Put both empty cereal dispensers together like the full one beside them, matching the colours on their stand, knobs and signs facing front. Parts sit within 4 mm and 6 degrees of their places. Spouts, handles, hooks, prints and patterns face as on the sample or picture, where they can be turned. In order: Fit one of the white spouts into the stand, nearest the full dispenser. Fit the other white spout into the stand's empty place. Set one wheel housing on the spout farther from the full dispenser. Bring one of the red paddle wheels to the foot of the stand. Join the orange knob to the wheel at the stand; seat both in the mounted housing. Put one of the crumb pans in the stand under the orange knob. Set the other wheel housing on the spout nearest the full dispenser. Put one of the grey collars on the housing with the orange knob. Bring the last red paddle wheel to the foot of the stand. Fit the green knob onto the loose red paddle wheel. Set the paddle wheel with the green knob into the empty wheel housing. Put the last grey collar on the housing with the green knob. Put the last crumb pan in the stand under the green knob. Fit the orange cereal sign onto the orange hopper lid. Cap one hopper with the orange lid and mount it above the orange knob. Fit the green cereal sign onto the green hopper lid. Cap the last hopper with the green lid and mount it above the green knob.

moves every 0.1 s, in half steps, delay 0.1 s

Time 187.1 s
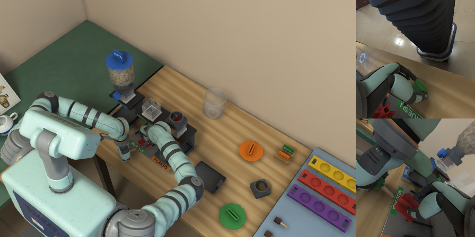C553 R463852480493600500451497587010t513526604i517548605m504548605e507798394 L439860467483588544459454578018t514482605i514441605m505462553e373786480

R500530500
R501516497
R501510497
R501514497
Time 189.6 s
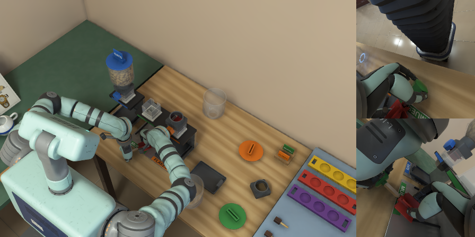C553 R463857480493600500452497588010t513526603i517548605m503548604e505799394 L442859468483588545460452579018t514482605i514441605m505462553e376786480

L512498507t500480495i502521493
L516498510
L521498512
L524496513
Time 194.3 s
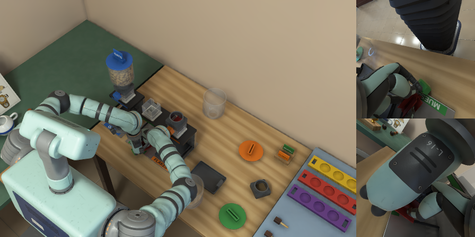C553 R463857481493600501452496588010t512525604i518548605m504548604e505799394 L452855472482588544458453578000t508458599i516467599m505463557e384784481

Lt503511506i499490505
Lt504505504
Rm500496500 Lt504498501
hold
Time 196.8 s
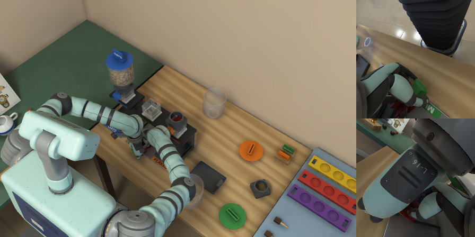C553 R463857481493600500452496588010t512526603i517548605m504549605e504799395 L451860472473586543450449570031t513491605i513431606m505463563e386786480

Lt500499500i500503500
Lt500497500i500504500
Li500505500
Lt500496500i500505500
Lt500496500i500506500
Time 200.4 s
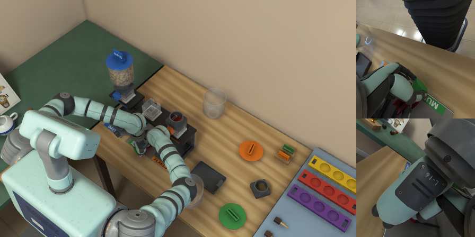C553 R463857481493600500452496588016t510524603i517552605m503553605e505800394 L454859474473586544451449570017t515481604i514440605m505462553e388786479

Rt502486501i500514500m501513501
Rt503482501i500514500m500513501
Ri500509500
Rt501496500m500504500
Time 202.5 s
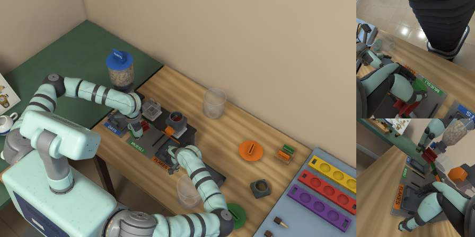C553 R500848449493600501455496589074t512497604i518582606m503582606e536792358 L453822475472586542443450565017t516481604i513441605m505462553e382760486

R612502465499510498500 L502394539501488497500
R612500469499512498500 L518410554500488496500
R615498475499514498500 L533436562500488496500
R616496481499516498500 L541482556501490497500
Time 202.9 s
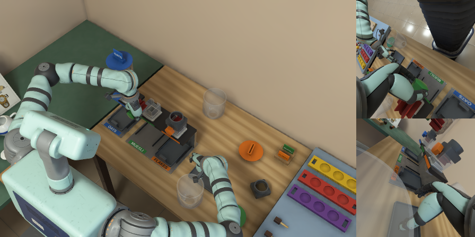C553 R525848442494600501462497593074t512497604i518582606m503582606e539788349 L455801485471587539435452560016t519480604i512441605m505462553e383750486

R615492484500520496500 L544522543503492496500t499464483
R613488489500524496500 L534540528503494496500
R614482491498528496500 L519540515504496498500
R611476490498532496500 L507524505
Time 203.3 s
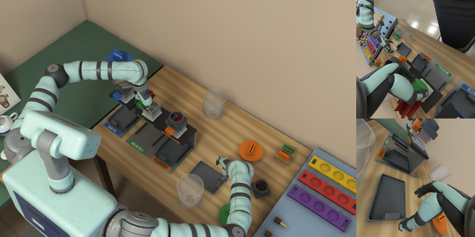C553 R555846439495600501481498598074t512497604i518582606m503582606e541786348 L464807494470588538431453555016t518480604i512441605m505462553e390755485

R607474483497534495500 L500506500501498497500
R600480473499536494500
R587490464497536495500
R570498461498534496500
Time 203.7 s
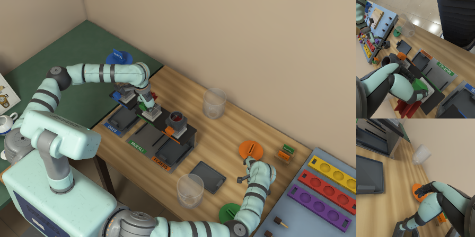C553 R576843434498600501504499600074t512497604i518582606m503582606e542782348 L464808495471588538430453554016t518480604i512441605m505462553e390756485

R554502465498528496500
R527502478498516496500 Lt498463483i507538481
R505498493
R497496499
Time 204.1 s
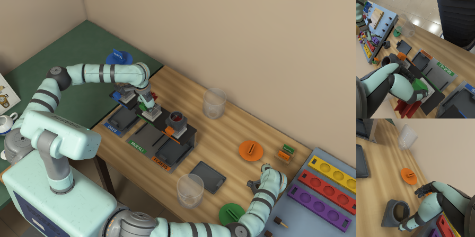C553 R586844428500600500521500598074t512497604i518582606m503582606e542782346 L464808495471588538430453554016t516480604i513440605m505462553e390756485

hold
hold
L497496499
hold
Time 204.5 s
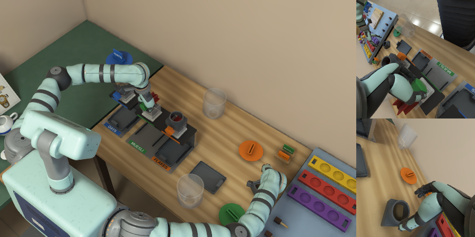C553 R586844428500600500521500598074t512497604i518582606m503582606e542782346 L464808495471588538430453554016t513480604i513440605m505462553e390756485

R496494500 L496494500
hold
Lt506464483
hold
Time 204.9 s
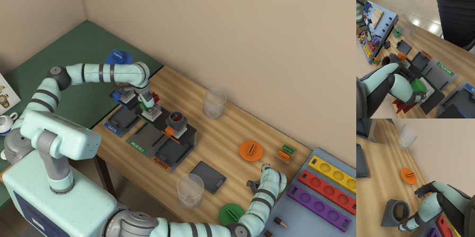C553 R586844428500600500521500598074t512497604i518582606m503582606e542782346 L464808495471588538430453554016t512480604i513440605m505462553e390755485

hold
hold
L496498495499490503500
L492498493496480506500
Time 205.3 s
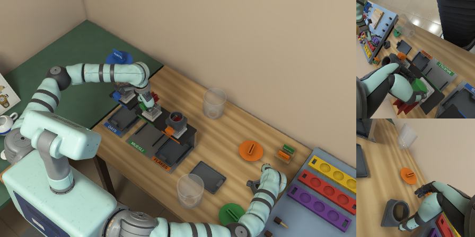C553 R586844428500600500521500598074t512497604i518582606m503582606e542782346 L464808495470588538430453553017t513480604i513440605m505462553e390755485

L495496494497484504500
hold
hold
hold
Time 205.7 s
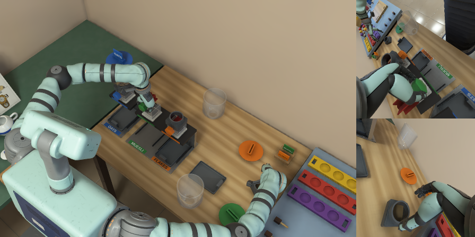C553 R586844428500600500521500598074t512497604i518582606m503582606e542782346 L464808494465587533426452548017t513480604i513440605m505462553e391754485

L498500501501506502500t506463483i506538481
L498504501501510502500
L497506499500508500500
L497508499
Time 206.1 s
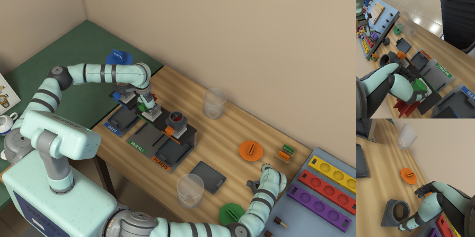C553 R586844428500600500521500598074t512497604i518582606m503582606e542782346 L464809494466587535429451551017t517481604i512441605m505462553e391755485

L497508499
L496506500
L496508500
L497514499
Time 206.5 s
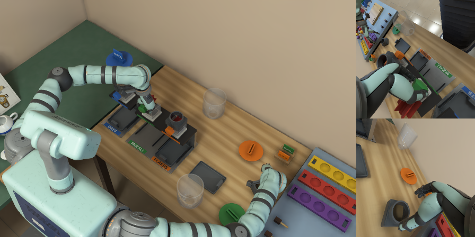C553 R586844428500600500521500598074t512497604i518582606m503582606e542782346 L464812494466587535429451551017t518481604i512441605m505462553e391757485

L497520499t499463482
L497522499
L496520497
L496518497
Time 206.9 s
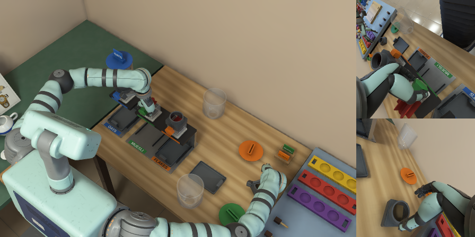C553 R586844428500600500521500598074t512497604i518582606m503582606e542782346 L463817494466587535429451551017t517481604i512441605m505462553e392760485

L497514499
L497510499
hold
hold
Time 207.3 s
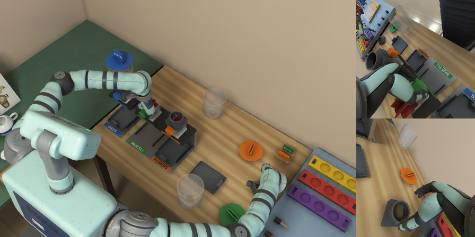C553 R585844428500600500521500598074t512497604i518582606m503582606e542782347 L464819494466587535429451551017t516481604i512441605m505462553e392761484

hold
L498490501
L497480499
L497474499
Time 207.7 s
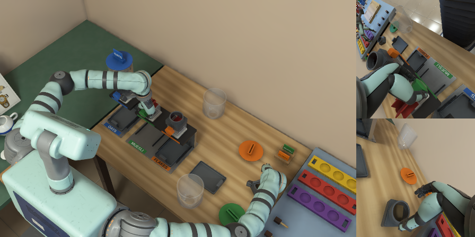C553 R586844428500600500521500598074t512497604i518582606m503582606e542782347 L464818494466587535429451551017t516481604i512441605m505462553e392760485

L497472499
L496472497
L496474497
L497484499
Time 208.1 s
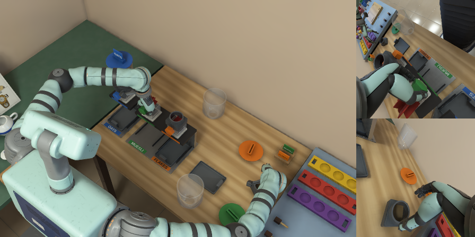C553 R586844428500600500521500598074t512497604i518582606m503582606e542782346 L464812494466587535429451551017t516481604i512441605m505462553e391757485

hold
hold
L496492502496506495500
L496488502490512494500
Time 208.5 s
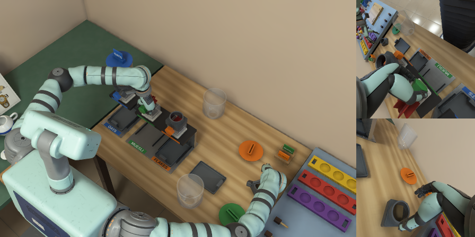C553 R586844428500600500521500598074t512497604i518582606m503582606e542782346 L464811494468588535430453554017t516481604i512441605m505462553e391757485

L496488502489514492500
L496490502489514492500t500463483
L498492501494510496500
hold
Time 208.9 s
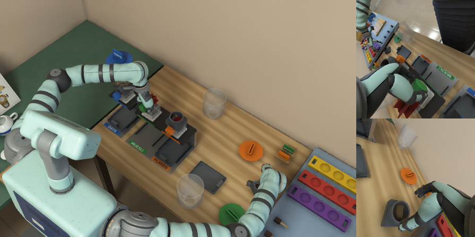C553 R585844428500600500521500598074t512497604i518582606m503582606e542782346 L464810494475592531433460563017t515481604i512441605m505462553e390759485

hold
hold
L496498497502498499500
L496502495501496497500
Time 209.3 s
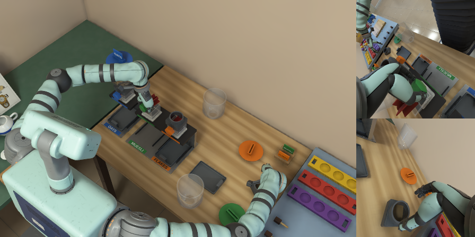C553 R586844428500600500521500598074t512497604i518582606m503582606e542782346 L464810494475592531433460563017t513481604i512441605m505462553e390759485

L496504497499496498500
L497506499
L497510499
L497514499
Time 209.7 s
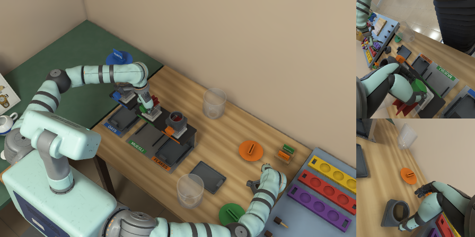C553 R586844428500600500521500598074t512497604i518582606m503582606e542782346 L464812494475592530432461562017t513481604i512441605m505462553e389760485

L497518499t505463483
L497522499
L497522499
L497518499
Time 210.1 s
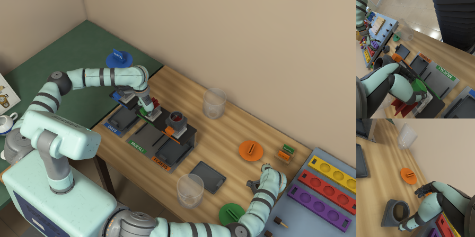C553 R585844428500600500521500598074t512497604i518582606m503582606e542782346 L464818494475592530432461562017t515481604i512441605m505462553e389763485

L496514500
L497512499
hold
hold
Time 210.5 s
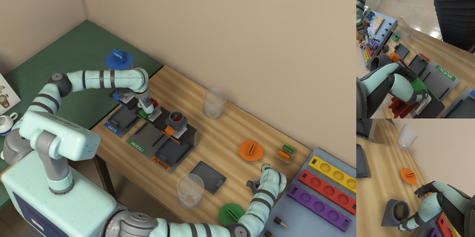C553 R585843428500600500521500598074t512497604i518582606m503582606e542782347 L464819494475592531432461562017t517482604i512442605m505462553e389764485

hold
L496496502
L496484500
L497476499
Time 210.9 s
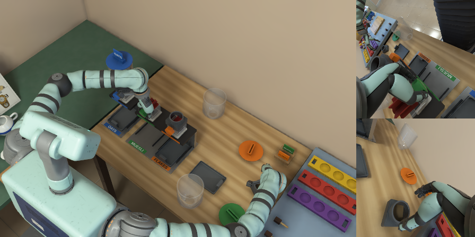C553 R586844428500600500521500598074t512497604i518582606m503582606e542782347 L464818494475592531432461562017t516482604i512442605m505462553e389763485

L496470497
L496468497t501461483
L496470497
L497482499
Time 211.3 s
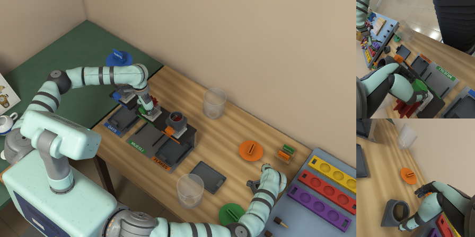C553 R585844428500600500521500598074t512497604i518582606m503582606e542782346 L464811494475592531432461562017t516482604i512442605m505462553e389760485

hold
hold
hold
L496496497503500501500
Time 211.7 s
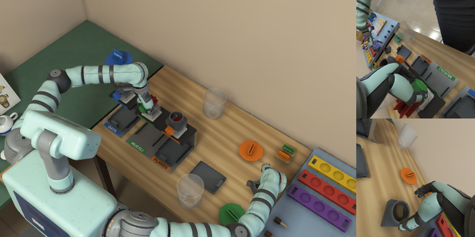C553 R586844428500600500521500598074t512497604i518582606m503582606e542782346 L464812494475592530432461562017t516482604i512442605m505462553e389760485

L498494496506498508500
L501492497510498515500
L501490497513498518500t501461482
L499492498513498518500
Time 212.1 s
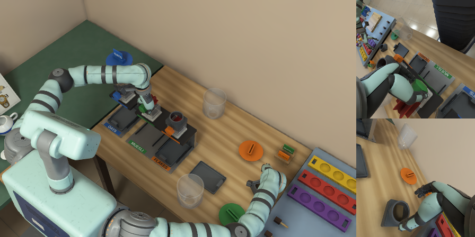C553 R586844428500600500521500598074t512497604i518582606m503582606e542782346 L464810494465586536435450558017t515482604i512442605m505462553e394757484

L499494498508498512500
hold
hold
hold
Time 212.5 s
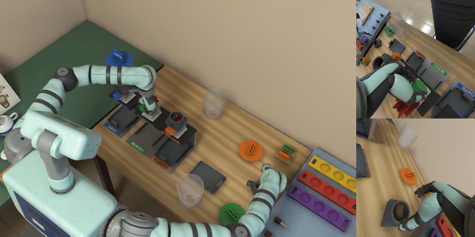C553 R586844428500600500521500598074t512497604i518582606m503582606e542782346 L464810494460583539438445555017t514482604i512442605m505462553e396755484

hold
hold
L497500499
hold
R496496500
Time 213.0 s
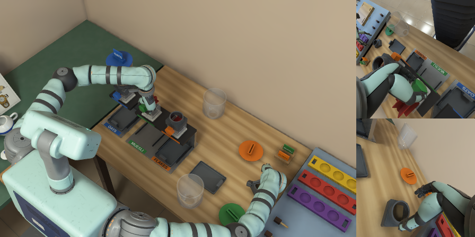C553 R586844428500600500521500598074t512497604i518582606m503582606e542782346 L464810494461583539438445555017t514482604i512442605m505462553e396756484

hold
hold
L496498497501494497500
L495500498500490496500
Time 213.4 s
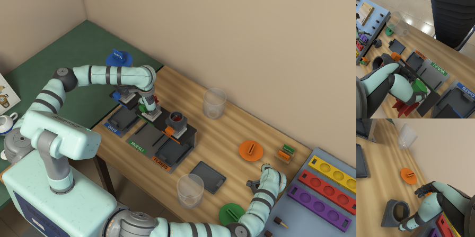C553 R585844428500600500521500598074t512497604i518582606m503582606e542782346 L464810494461583539437445555017t514482604i512442605m505462553e396756484

L496504500501492497500
L497506499
L497510499
L497514499
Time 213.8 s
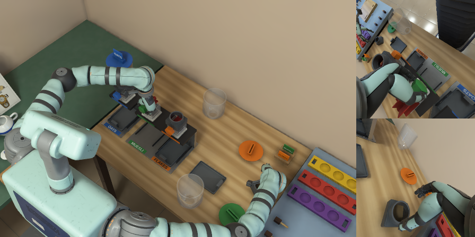C553 R585844428500600500521500598074t512497604i518582606m503582606e542782346 L464812494460584537434445551017t514482604i512442605m505462553e395757484

L497518499
L497522499
L497522499
L497518499
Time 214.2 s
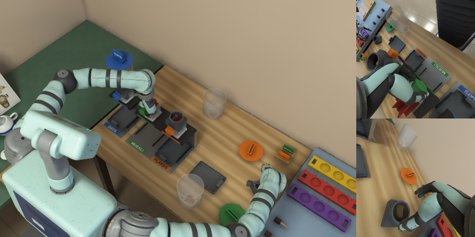C553 R585844428500600500521500598074t512497604i518582606m503582606e542782346 L464818494460584537434445552017t514482604i512442605m505462553e396760484

L496512497
L496508497
L497504499
hold
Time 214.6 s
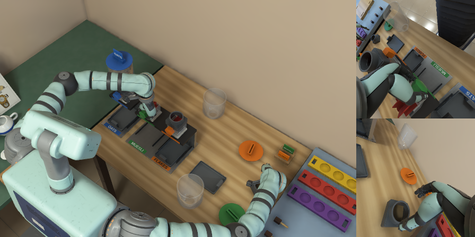C553 R585844428500600500521500598074t512497604i518582606m503582606e542782346 L464820493460584537434445551017t514482604i512442605m505462553e396761484

hold
Lt503470489i505528488
R497496499 Lt501489498i502510498
Lt500501500i500499500
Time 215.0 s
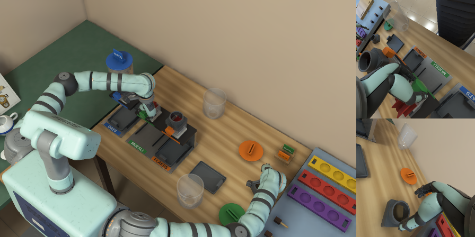C553 R585844428500600500521500598074t512497604i518582606m503582606e542782347 L464821493460584537434445551018t514482604i512441605m505462553e396761484

Lt499501500i500499500
Lt499501500i500498500
Lt499501500i500498500
Lt499506499i500495500m500500501
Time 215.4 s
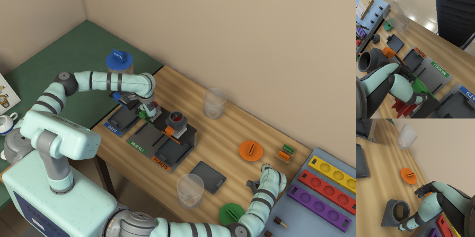C553 R585844428500600500521500598074t512497604i518582606m503582606e542782346 L464821493460584537434445552022t514485605i512438605m505462553e396761484

Lt499509499i500491500m500501505
Lt499506500i500493500m500500505
Li500497500m500500505
R497498499 L497496499t500499501m500500505
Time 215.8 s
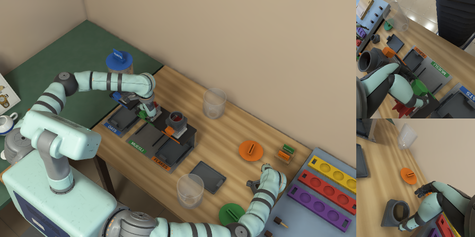C553 R585844428500600500521500598074t512497604i518582606m503582606e542782346 L464821493460584537434445552033t513492604i512431605m505463558e396761484

R497516499500502500500 L499488494
R499530498 L501480488t500499500
R499520498 L502474481m500500501
L498466474m500500501
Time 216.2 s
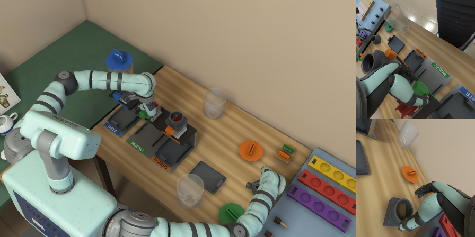C553 R586849428500600500522500598074t512497604i518582606m503582606e541785348 L464817491460584537434445552031t513491605i512431605m505463562e396759484

L480456472
L456450475
L426452485
L402460495
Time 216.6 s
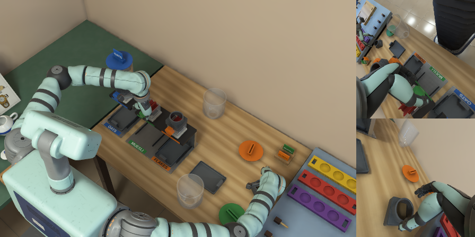C553 R586849428500600500522500598074t512497604i518582606m503582606e541784348 L453806486461584538434446551031t513491604i512431605m505463562e386752486

L388476504
L383490511
L382498514
L384504513
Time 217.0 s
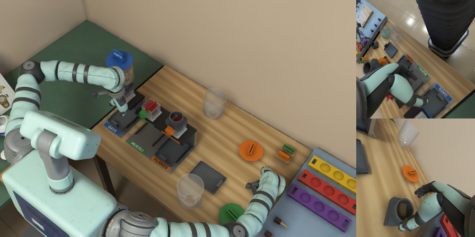C553 R586849428500600500522500598074t512497604i518582606m503582606e541785348 L428805488461584538434446551031t513491604i512431605m505463562e362749485

L384508513
L383510511
L382512509
L382512509
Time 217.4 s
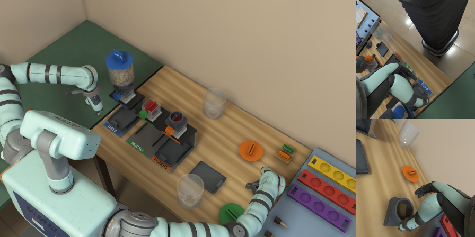C553 R586849428500600500522500598074t512497604i518582606m503582606e541785348 L402808491461584538434446552031t513491604i512431605m505463562e338745476

L381514507
L385514506
L386512505
L385510503
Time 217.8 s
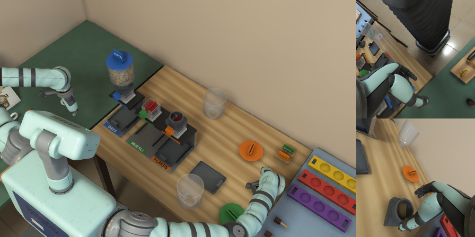C553 R586849428500600500522500598074t512497604i518582606m503582606e541785348 L379811492461584538434446552031t513491604i512431605m505463562e321736461

L392508502
L403504503
L418502505
R500498500 L435500503e488488470
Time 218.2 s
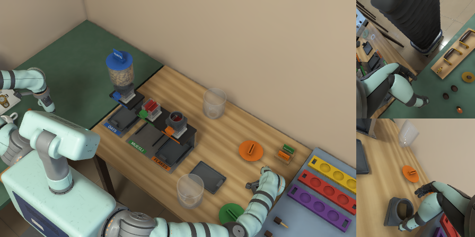C553 R585849428500600500522500598074t512497604i518582606m503582606e541785348 L358813493460584537434446552031t513491604i512431605m505463562e315727448

L463496502
hold
L499498498
L501498497
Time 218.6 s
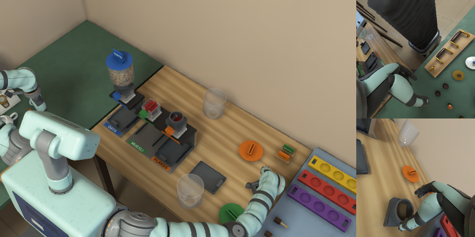C553 R586849428500600500522500598074t512497604i518582606m503582606e541785349 L353813494460584537434446552031t513491604i512431605m505463562e314727445

hold
hold
hold
R501496497 L501498497
hold
